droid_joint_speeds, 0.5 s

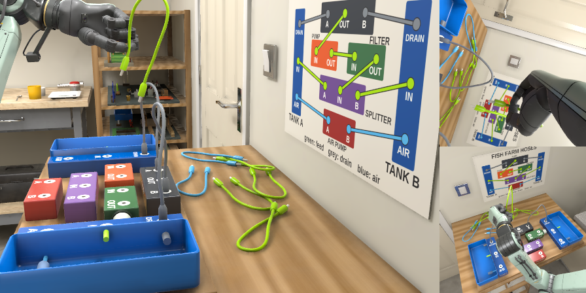R joints -45 21 130 -54 -87 -49, 580 187 321, 61 -71 -36, 78 62 10, 0, tips 23 47 129, 25 64 132, 8 54 76, -14 52 67. Torso joints 699. Base. Camera 532 -835 371, 22 94 -25, 97 -23 0

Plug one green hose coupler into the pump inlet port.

[-0.12, -0.08, 0.10, 0.06, -0.03, -0.38, 1.00, 0.000, 0.000, 0.000, 0.000, 0.000, 0.000, 0.000, 0.000, 0.000, 0.000, 0.000, 0.000, 0.000, 0.000, 0.000, 0.000]
